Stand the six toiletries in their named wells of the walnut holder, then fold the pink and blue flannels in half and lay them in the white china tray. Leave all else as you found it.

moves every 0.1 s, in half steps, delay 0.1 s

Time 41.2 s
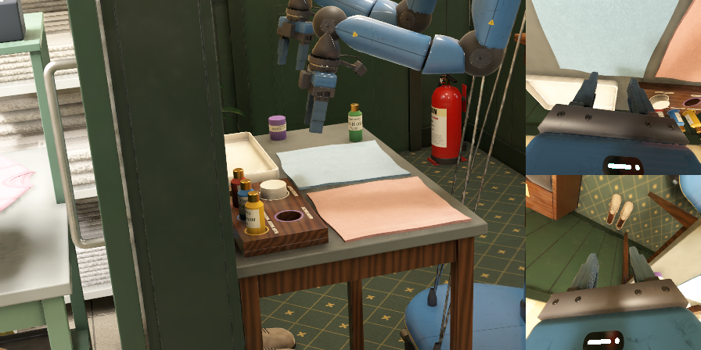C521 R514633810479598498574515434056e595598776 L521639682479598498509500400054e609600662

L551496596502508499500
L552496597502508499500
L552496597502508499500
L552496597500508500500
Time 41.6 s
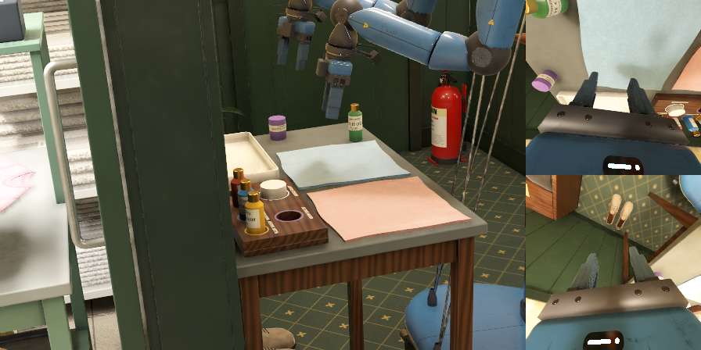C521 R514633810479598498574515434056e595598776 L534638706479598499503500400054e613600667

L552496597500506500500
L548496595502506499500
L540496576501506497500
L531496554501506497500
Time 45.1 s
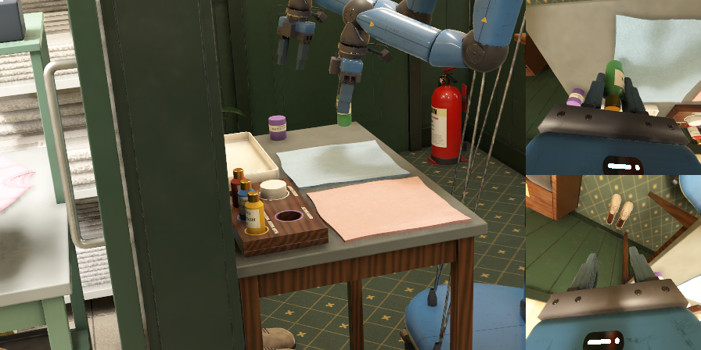C521 R515633810479598498574515434056e595598776 L539642720479598501499501400033e612600670

L434500415500492500500
L435500417500492500500
L435498417498494501500
L435498417498494501500
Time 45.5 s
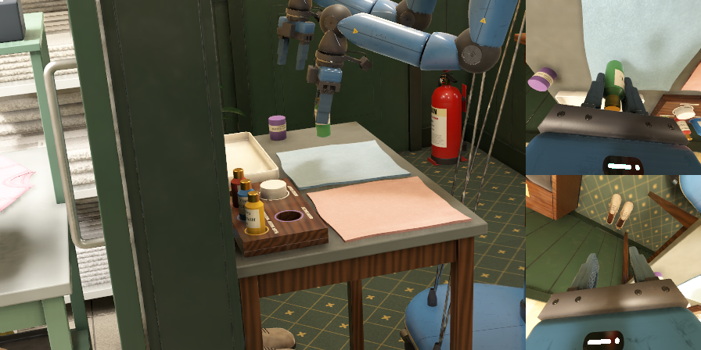C521 R514633810479598498574515434056e595598776 L524642701480598500505501400033e608599667

L434500415499492503500
L432500416499492503500
L435500417498492501500
L435498417500492500500
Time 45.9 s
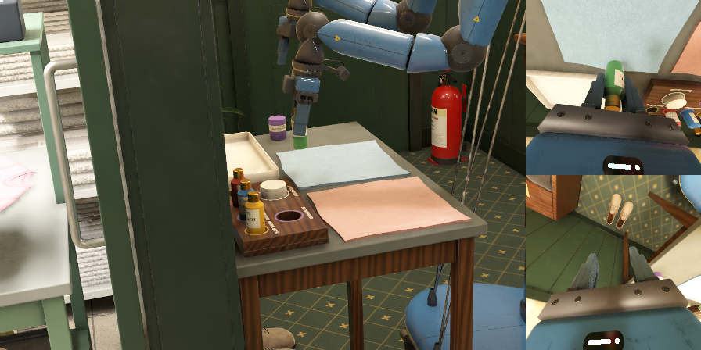C521 R514633810479598498574515434056e595598776 L509643682479598498510500401033e600597665

L435498417500492500500
L435498417498494501500
L435498417498494501500
L435498417500492500500
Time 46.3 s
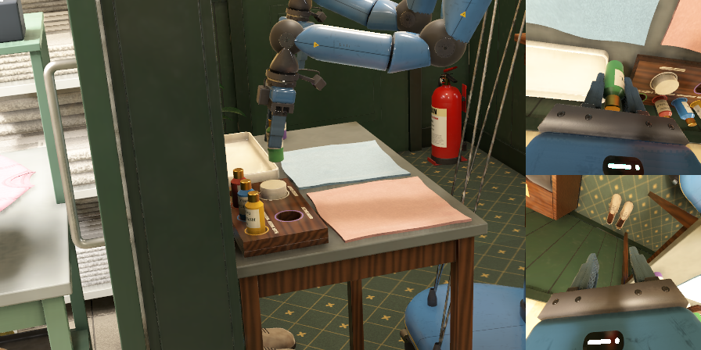C521 R514633810479598498574515434056e595598776 L493643662480598497516500401033e584591659

L435500417501492502500
L435504417499494503500
L438508420498496501500
L450510437
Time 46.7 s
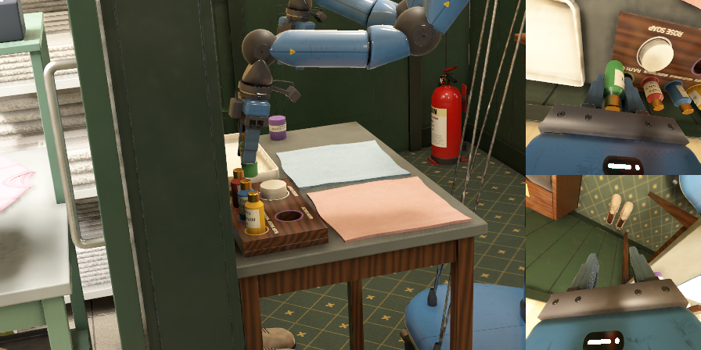C521 R514633810479598498574515434056e595598776 L480644645480598496521500402033e574584654

L464510459501498502500
L482506479
L495500493
L500498500498500501500
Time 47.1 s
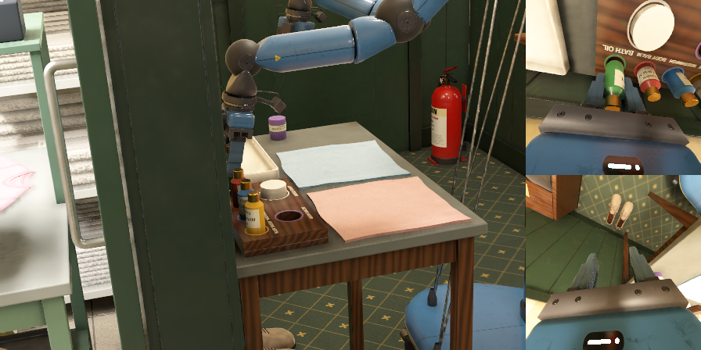C521 R514634810479598498574515434056e595598776 L474646637479598496522501402033e564576649

hold
hold
hold
hold
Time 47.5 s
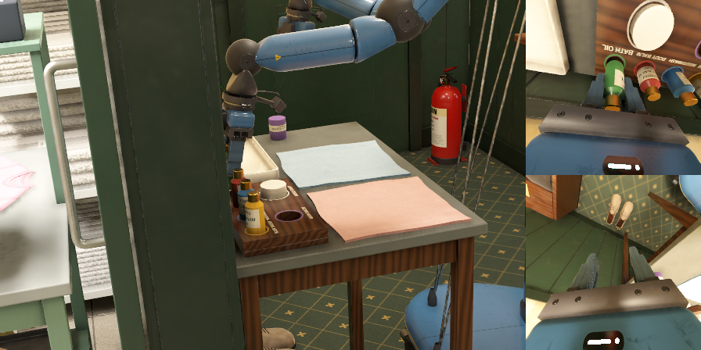C521 R514633810479598498574515434056e595598776 L474646637479598495522500402033e564576649

L500508500
L500518500
L500524500
L500526500
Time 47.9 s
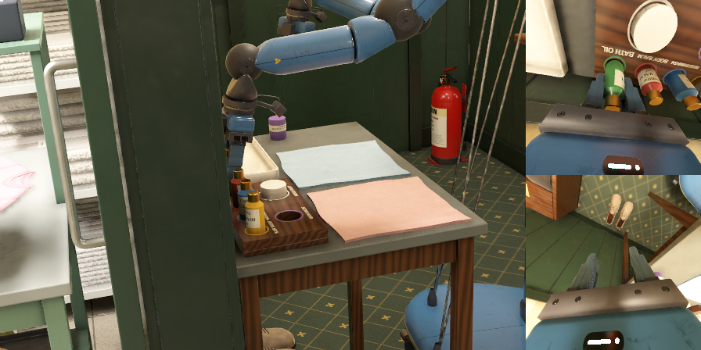C521 R514633810479598498574515434056e595598776 L473648637479598495522500402033e564575649

L500526500
L500524500
L500512500
hold
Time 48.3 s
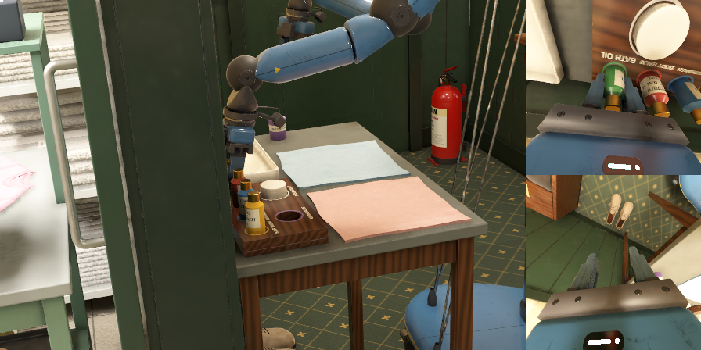C521 R514633810479598498574515434056e595598776 L473654637479598495522500402033e561573649

hold
L503502501500500500514
L501500502
hold
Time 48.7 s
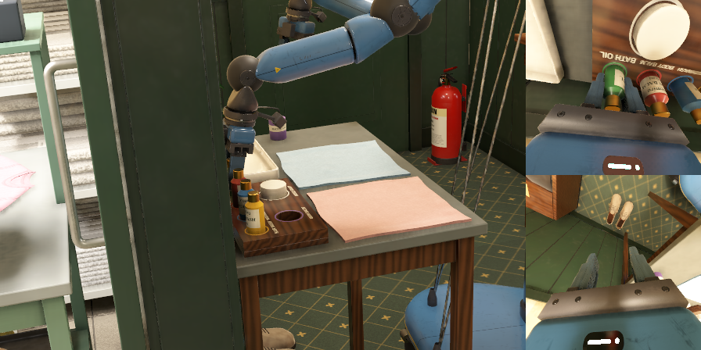C521 R514633810479598498574515434056e595598776 L473654637479598495522500402033e562573649

hold
hold
hold
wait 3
L502472499
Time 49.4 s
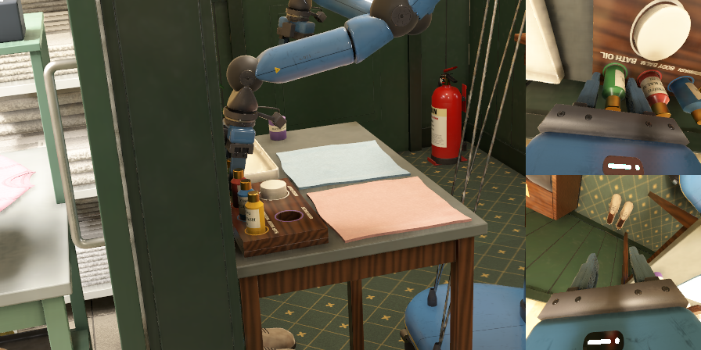C521 R514633810479598498574515434056e595598776 L473654637479598495522500402047e562573649

L501444502500500500517
L502422510
L507414525500502500500
L514440557500504500500
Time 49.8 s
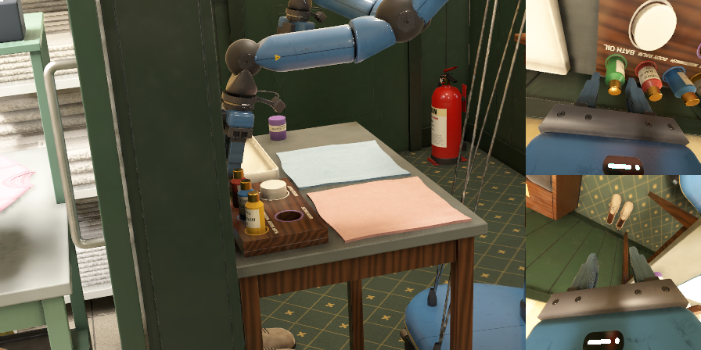C521 R514633810479598498574515434056e595598776 L474643638479598495522500402047e565576650

L522478589501506502500
L524500603499508503500
L522508604499508503500
L522512604500506504500
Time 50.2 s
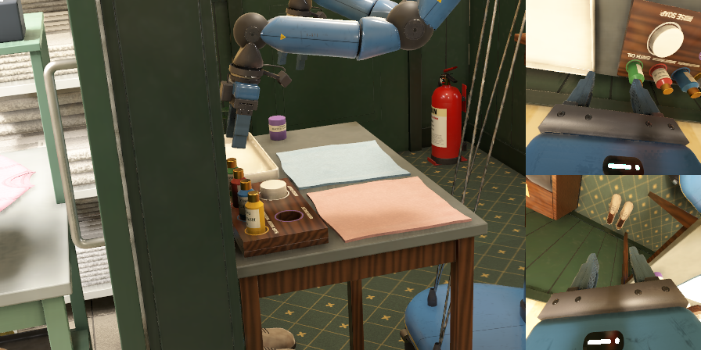C521 R514633810479598498574515434056e595598776 L478635655477597496517500402064e571582657

L524512603500506504500
L526512602502508504500
L524512603502508504500
L524512603499508503500
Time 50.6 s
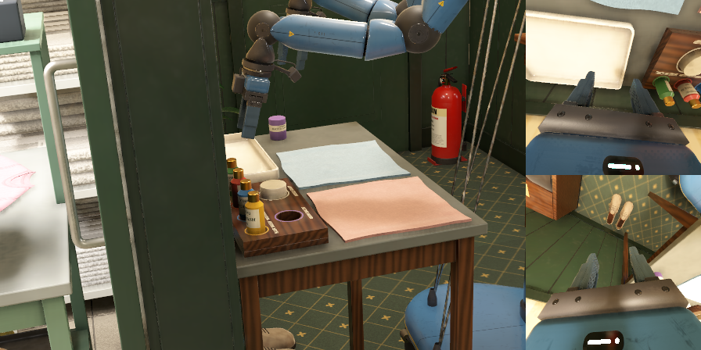C521 R514633810479598498574515434056e595598776 L483638678474597497512500401064e577586666

L524512603499508503500
L524512603502506504500
L523512601502506504500
L523512601500508504500
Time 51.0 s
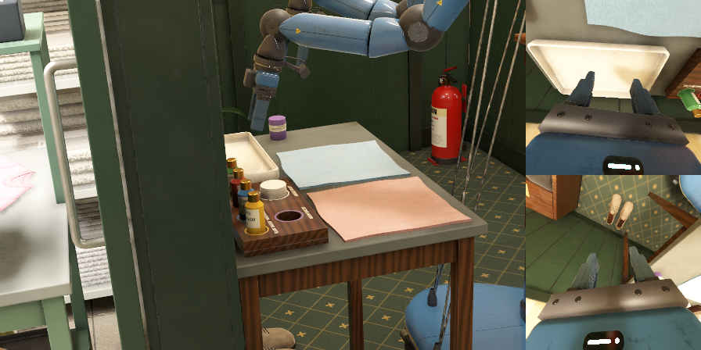C521 R514633810479598498574515434056e595598776 L488641701471596498507500400064e580586674

L524510603500508504500
L524510603502508504500
L524510603502508504500
L523512601499506503500
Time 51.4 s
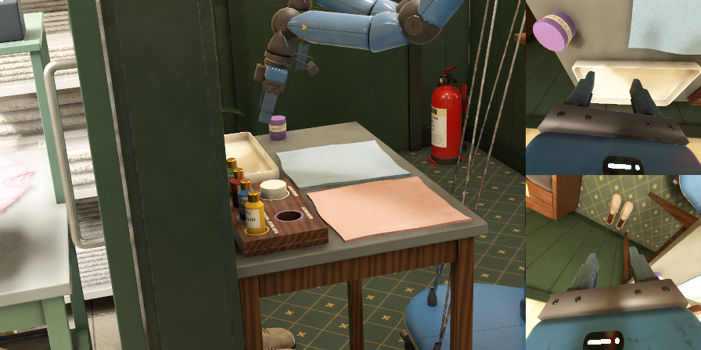C521 R514633810479598498574515434056e595598776 L493644724468595500501500400064e581584684

L523510597499506503500
L520508579502506504500
L513506555
L507502530500502500500
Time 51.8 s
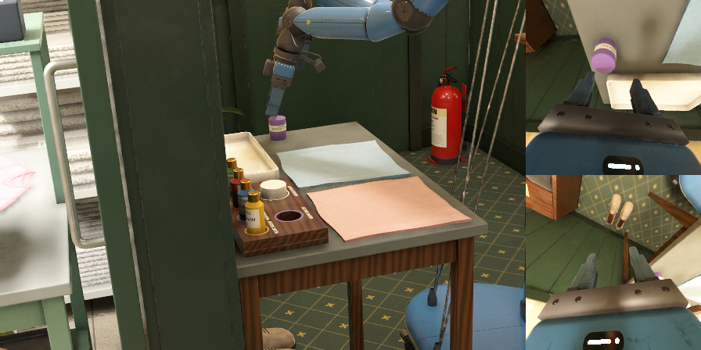C521 R514634810479598498574515434056e595598776 L499646746466594501496500400064e580577696

L502500510500502500500
hold
hold
L500498500
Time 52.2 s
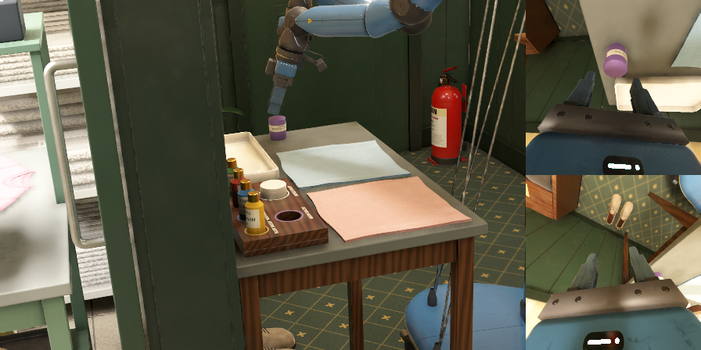C521 R514633810479598498574515434056e595598776 L499647748466594501496500400064e579576697

hold
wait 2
L500522500
L500542500
L500546500
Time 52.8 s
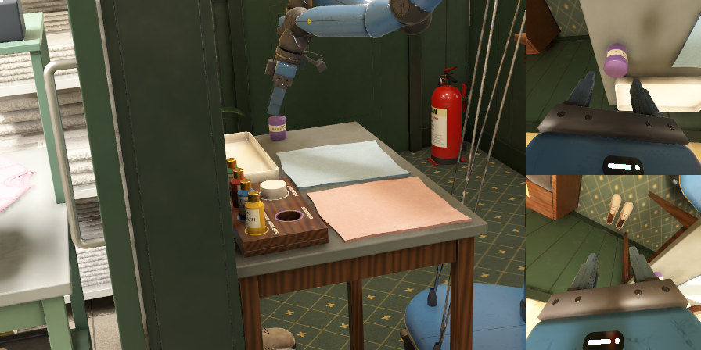C521 R514633810479598498574515434056e595598776 L499648749466594501496500400064e579576698

L500538500500500500460
L500526500500500500460
L500512500503500501460
hold
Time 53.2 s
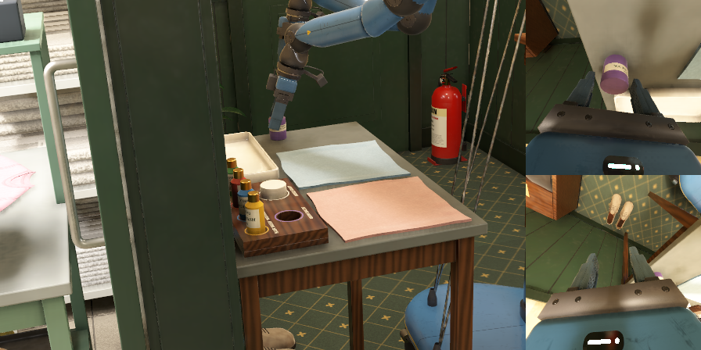C521 R514634810479598498574515434056e595598776 L499657749466594501496500400064e576572700

L502500499500500500500
L500498500500500500460
L500500500500500500460
L500500500500500500490
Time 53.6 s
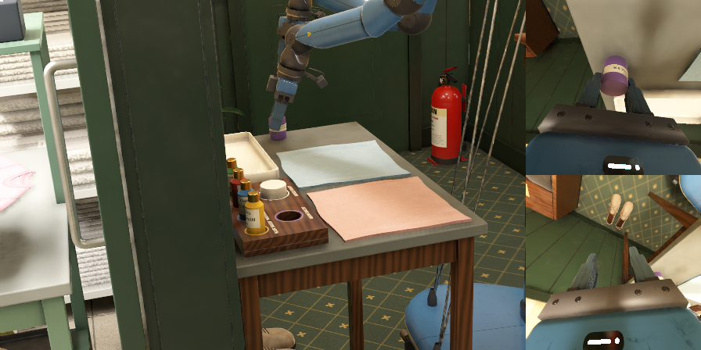C521 R514633810479598498574515434056e595598776 L499658749466594502496501400043e576572700

L500500500500500500490
L500500500500500500490
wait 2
L500470500
L500440496
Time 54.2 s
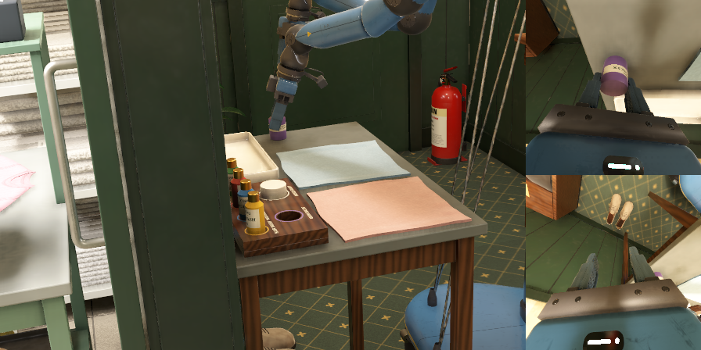C521 R514633810479598498574515434056e595598776 L499657748466594502496500400043e576572700

L500422476
L502418451500498500500
L503442422500496500500
L499474398498494501500
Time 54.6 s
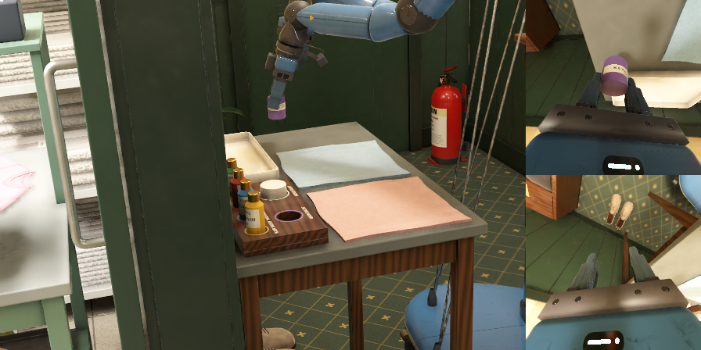C521 R514633810479598498574514434056e595598776 L499640741466594502496501400043e582581693

L498494387497492499500
L500498386499492498500
L501500388500494500500
L501500388498494501500
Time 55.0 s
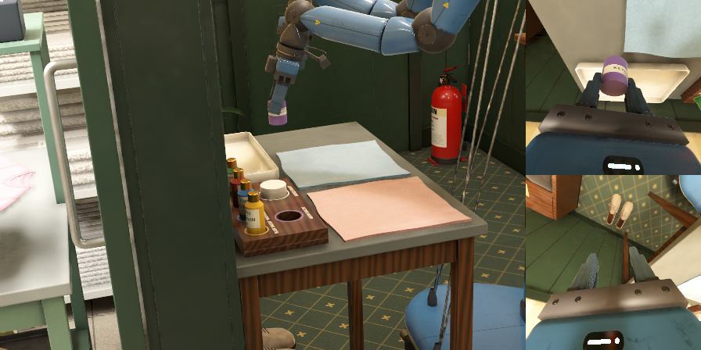C521 R514634810479598498574514434056e595598776 L499639717466594500501501400043e588589680

L501500388498494501500
L501500388500494500500
L501500388500492500500
L501500388498492501500
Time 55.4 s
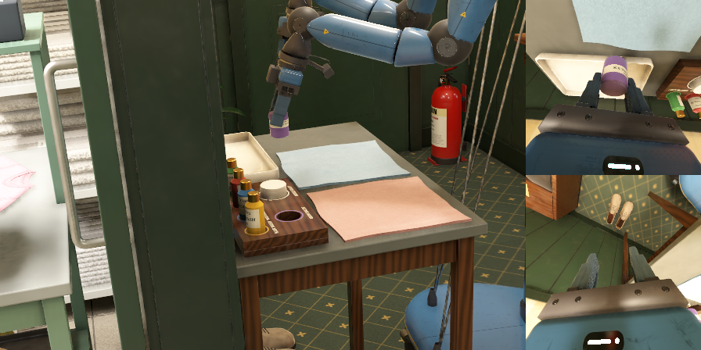C521 R514633810479598498574514434056e595598776 L499639692466594499506501400043e594594669

L501500388497494499500
L501498388499494498500
L500498391500494500500
L502500390498494501500
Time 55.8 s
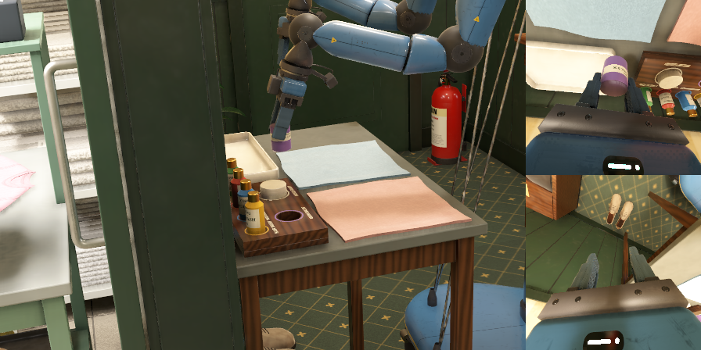C521 R514633810479598498574514434056e595598776 L499639667466594497511501401043e597596661

L501498388498494501500
L499498389500492500500
L499500389500492500500
L502498390498494501500
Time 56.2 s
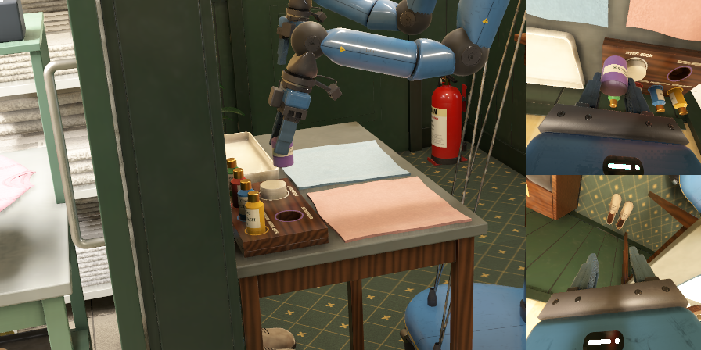C521 R514633810479598498574515434056e595598776 L499639643466594495516501401043e597597654

L502498390498494501500
L502502390500494500500
L500514391500494500500
L501526399
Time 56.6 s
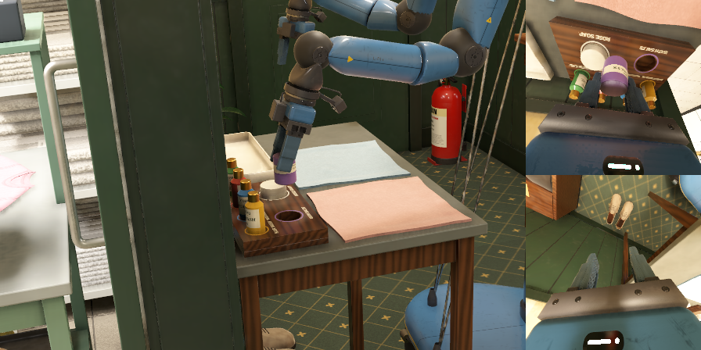C521 R514633810479598498574515434056e595598776 L499639618466594494520501402043e595595647

L500530421
L501528447498498501500
L501516473
hold
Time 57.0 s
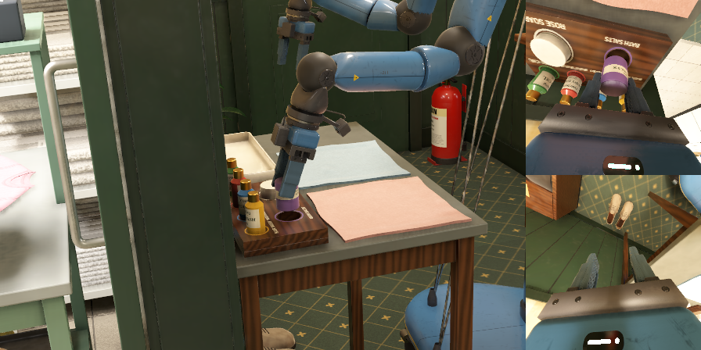C521 R514633810479598498574515434056e595598776 L499646602466594493521501402043e591593640

L501498502
L501500502
hold
hold
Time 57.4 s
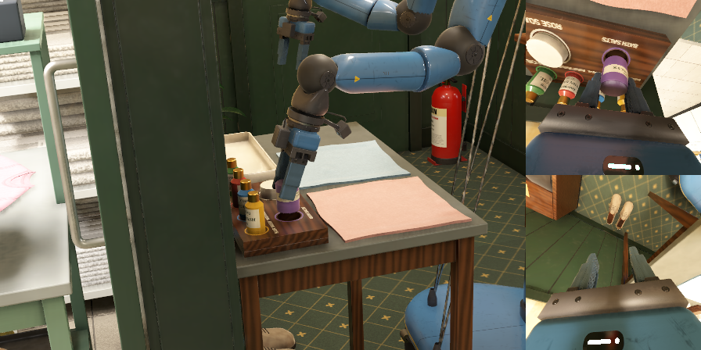C521 R514633810479598498574515434056e595598776 L499646602466594493521500402043e591593640

L501510502
L502520504
L501524502
L502524499
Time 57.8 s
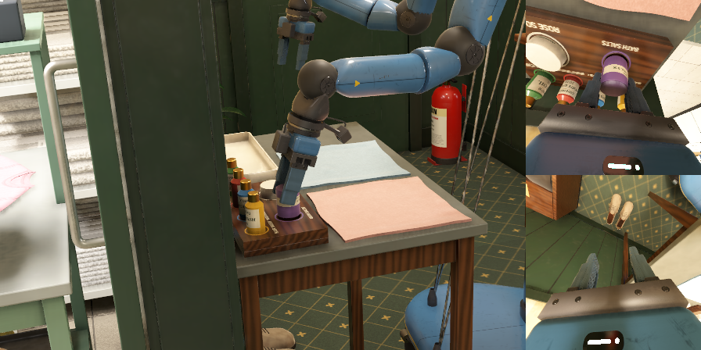C521 R514633810479598498574515434056e595598776 L499649602466594493521500402043e592593640

L502526499
L500524500
L500512500
hold
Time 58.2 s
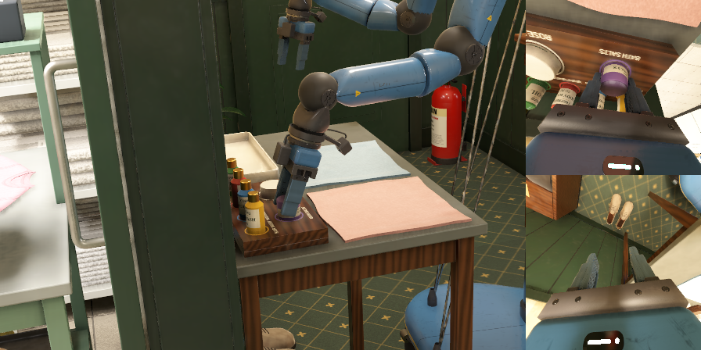C521 R514633810479598498574515434056e595598776 L499655602466594493521500402043e591593640

hold
L501502502499500498514
L500500500
hold
